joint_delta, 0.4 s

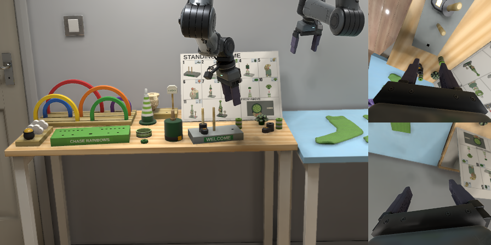R joints -21 -8 4 126 47 -85 -55, 335 -301 273, 31 0 -95, 0 100 0, 94. L joints -32 24 -24 115 -31 -62 -25, 168 125 141, 6 -21 -98, 100 4 5, 52. Torso joints 786. Base. Camera -1499 984 614, 89 -35 -29, -38 -93 -3

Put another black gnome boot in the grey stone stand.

R500499501500500500499500 L668487229388678423388500 B500500500
